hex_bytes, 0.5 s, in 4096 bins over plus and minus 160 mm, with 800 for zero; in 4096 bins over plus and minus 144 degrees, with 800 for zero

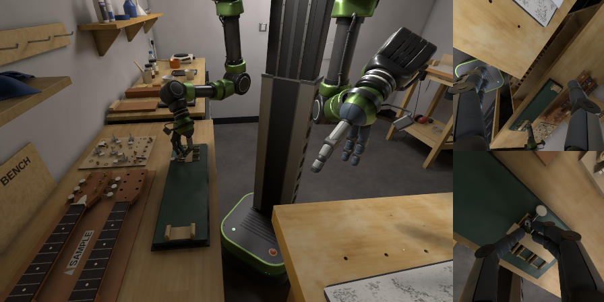R -187 499 742, -16 99 -4, -77 -10 63, 10, tips 0 -14 145, 12 13 146, -12 13 146. L 226 284 378, -24 96 -17, -78 -29 -56, 126, tips 0 75 145, 12 -74 147, -12 -74 147. Base. Camera 557, -1 56 83, 100 2 0

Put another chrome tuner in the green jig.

8BD9506F67FE7FD80EE5E800800800800800800800800800800800800800800800000800800800800800800800800800800800800
